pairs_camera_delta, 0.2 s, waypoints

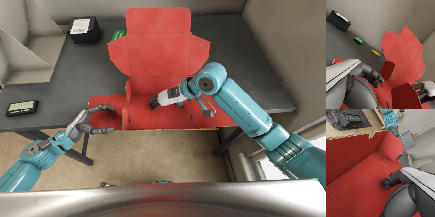R 17 -9 590, -2 27 96, -100 4 -3, 96, tips 15 -10 123, 21 106 124, 4 104 125. L -182 36 533, 98 -3 17, 12 85 -51, 59, tips 15 -10 124, 21 -84 126, 4 -84 125. Base. Camera 1368, 0 -51 -86

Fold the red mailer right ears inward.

R: position x=+2 y=+9 z=+14 rotation rx=-0.9 ry=+0.3 rz=+0.2 grip=-11 thumb thumb_x=+9 thumb_y=+11 thumb_z=+2 index index_x=+1 index_y=+4 index_z=-3 middle middle_x=+1 middle_y=-5 middle_z=+1 | L: position x=-12 y=+50 z=-19 rotation rx=+3.7 ry=-1.9 rz=-3.5 grip=+4 thumb thumb_x=+0 thumb_y=+1 thumb_z=+0 index index_x=+0 index_y=-1 index_z=+0 middle middle_x=+0 middle_y=-3 middle_z=+0
